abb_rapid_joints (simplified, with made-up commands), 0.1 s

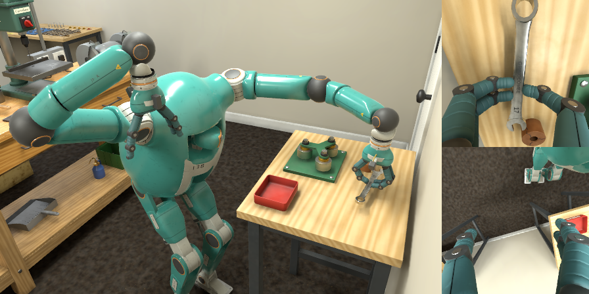R joints 170 103 -96 123 137 -115 -28, 281 -300 1161, 0 0 -100, 0 100 0, 126, tips 0 -75 146, 12 74 147, -12 74 147. L joints 106 52 -73 57 -88 91 -145, 651 245 884, -2 0 -100, -99 -12 2, 12, tips 0 19 130, 12 -10 131, -12 -10 130. Torso joints 403. Base. Camera 957 -749 1591, -61 62 -50, 73 68 -5
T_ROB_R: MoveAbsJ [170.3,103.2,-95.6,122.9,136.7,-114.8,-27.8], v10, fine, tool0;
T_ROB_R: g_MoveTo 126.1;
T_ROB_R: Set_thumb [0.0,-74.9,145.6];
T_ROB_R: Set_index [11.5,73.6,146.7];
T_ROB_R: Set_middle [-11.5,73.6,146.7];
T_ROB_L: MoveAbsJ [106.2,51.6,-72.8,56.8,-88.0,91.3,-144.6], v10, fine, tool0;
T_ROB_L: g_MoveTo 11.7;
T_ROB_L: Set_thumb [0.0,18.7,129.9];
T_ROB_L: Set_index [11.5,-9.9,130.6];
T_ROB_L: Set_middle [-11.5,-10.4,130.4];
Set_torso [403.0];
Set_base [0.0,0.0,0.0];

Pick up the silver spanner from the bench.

T_ROB_R: MoveAbsJ [170.3,103.2,-95.6,123.0,136.7,-114.8,-27.8], v10, fine, tool0;
T_ROB_L: MoveAbsJ [105.9,57.7,-71.7,66.7,-86.6,92.6,-126.7], v400, fine, tool0;
T_ROB_L: g_MoveTo 0.0;
T_ROB_L: Set_thumb [0.0,13.2,127.2];
T_ROB_L: Set_index [11.5,-5.4,128.1];
T_ROB_L: Set_middle [-11.5,-5.4,128.3];
